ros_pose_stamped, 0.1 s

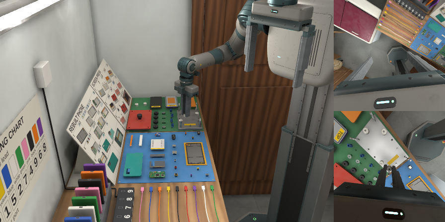R 194 -513 80, 0 -1 -100, -4 100 -1, 18. L 499 153 562, 0 0 -100, 0 -100 0, 128. Base. Camera 1152 577 843, -54 -70 -46, -79 62 -2
right_pose: {position: {x: 0.1937, y: -0.5131, z: 0.0802}, orientation: {x: -0.018, y: 1.000, z: -0.005, w: 0.002}}
right_gripper: {position: 0.0185}
left_pose: {position: {x: 0.4995, y: 0.1526, z: 0.5622}, orientation: {x: -1.000, y: 0.000, z: 0.001, w: 0.000}}
left_gripper: {position: 0.1280}
base: {forward: 0.0000, left: 0.0000, turn_left: 0.000}

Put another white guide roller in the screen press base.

right_pose: {position: {x: 0.1861, y: -0.4844, z: 0.0564}, orientation: {x: -0.018, y: 1.000, z: -0.001, w: 0.002}}
right_gripper: {position: 0.0005}
left_pose: {position: {x: 0.4995, y: 0.1528, z: 0.5621}, orientation: {x: -1.000, y: -0.001, z: 0.001, w: 0.000}}
base: {forward: 0.0000, left: -0.0001, turn_left: 0.000}
